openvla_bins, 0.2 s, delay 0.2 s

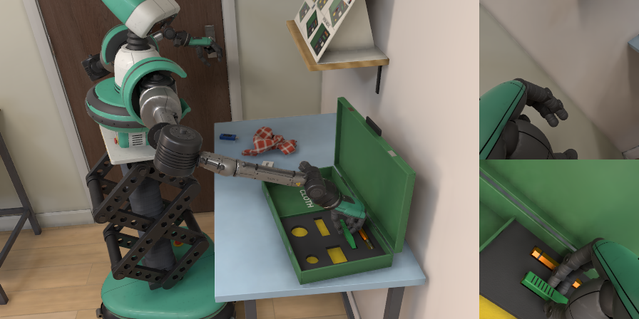R 289 187 1180, 8 83 56, 96 -21 17, 13, tips 15 32 125, 23 60 126, 7 59 125, -10 43 56, -22 42 51. L -111 -426 1889, 44 72 53, -89 44 13, 36, tips 15 -22 124, 24 -73 125, 6 -72 125, -10 -40 66, -21 -39 60. Base. Camera 855, -7 -84 -54

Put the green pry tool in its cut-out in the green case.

128 128 128 128 128 128 60 128 128 128 128 127 128 128 128 128 128 128 131 128 128 131 128 128 128 128 128 128 95 128 128 128 128 128 128 128 128 128 128 128 128 128 128 128 128 128 128
